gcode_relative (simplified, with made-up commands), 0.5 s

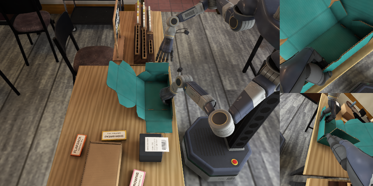R 445 -279 892, 0 0 -100, 36 93 0, 28, tips 55 104 75, 27 142 99, 4 152 104, -18 145 97, -40 122 85. L 462 3 822, -28 -15 -95, -95 21 25, 0, tips 16 -33 123, 21 -46 124, 4 -45 124, -12 -43 120, -27 -49 109. Base. Camera 667 824 1843, -2 -65 -76, -100 3 0

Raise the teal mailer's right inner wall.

T1 G91 G1 X16.2 Y52.7 Z-6.3 A0.1 B-0.2 C6.5 S29.0
T1 M100 (index) -0.3 2.5 -3.5
